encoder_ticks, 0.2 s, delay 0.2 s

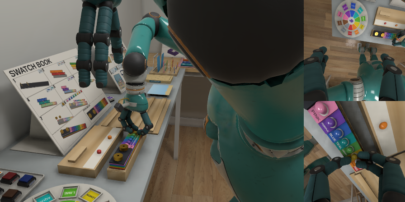R joints 140 60 -100 127 105 -70 123, 389 -80 39, 0 0 -100, 85 -53 0, 11, tips 0 -16 130, 12 15 132, -12 10 129. L joints 170 85 -92 103 -47 116 -30, 375 250 346, 0 0 -100, 0 -100 0, 126, tips 0 75 145, 12 -74 147, -12 -74 147. Torso joints 337. Base. Camera 266 624 431, 9 -93 -36, -99 -10 0
3641,2728,915,3491,3239,1255,3447,11,0,-16,130,12,15,132,-12,10,129,3982,3020,1006,3217,1513,3363,1705,126,0,75,145,12,-74,147,-12,-74,147,337,0,0,2048

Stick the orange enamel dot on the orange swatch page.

3652,2730,929,3472,3263,1236,3428,13,0,-15,130,12,14,131,-12,13,130,3982,3020,1006,3216,1513,3363,1704,126,0,75,145,12,-74,147,-12,-74,147,337,0,0,2048
